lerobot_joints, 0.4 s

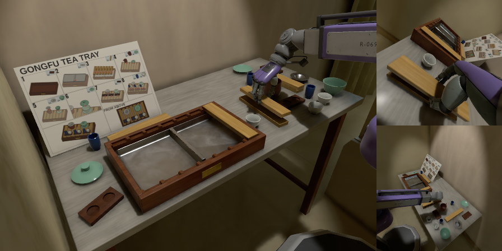R joints 20 75 52 37 -82 -104, 545 -62 62, 0 0 -100, 23 97 0, 39, tips 15 18 122, 24 72 123, 7 72 123, -8 29 71, -16 30 62. Torso joints 683. Base. Camera 55 735 575, 62 -53 -58, -66 -75 -3
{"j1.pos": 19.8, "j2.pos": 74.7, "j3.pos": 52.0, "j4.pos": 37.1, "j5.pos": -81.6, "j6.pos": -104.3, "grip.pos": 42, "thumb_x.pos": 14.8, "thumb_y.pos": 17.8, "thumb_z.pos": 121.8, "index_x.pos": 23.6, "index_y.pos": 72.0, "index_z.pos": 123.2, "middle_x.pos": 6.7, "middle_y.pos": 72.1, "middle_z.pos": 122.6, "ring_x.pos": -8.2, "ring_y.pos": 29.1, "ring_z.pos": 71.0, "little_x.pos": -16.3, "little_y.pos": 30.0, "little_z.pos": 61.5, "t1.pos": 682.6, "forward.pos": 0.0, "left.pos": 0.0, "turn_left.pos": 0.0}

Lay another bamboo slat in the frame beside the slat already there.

{"j1.pos": 11.8, "j2.pos": 79.2, "j3.pos": 25.7, "j4.pos": 37.7, "j5.pos": -81.4, "j6.pos": -96.6, "grip.pos": 26, "thumb_x.pos": 15.9, "thumb_y.pos": 33.8, "thumb_z.pos": 118.6, "index_x.pos": 22.7, "index_y.pos": 63.8, "index_z.pos": 122.0, "middle_x.pos": 6.4, "middle_y.pos": 64.0, "middle_z.pos": 120.4, "ring_x.pos": -8.1, "ring_y.pos": 27.7, "ring_z.pos": 65.9, "little_x.pos": -16.1, "little_y.pos": 29.9, "little_z.pos": 58.3, "t1.pos": 682.6, "forward.pos": 0.0, "left.pos": 0.0, "turn_left.pos": 0.0}
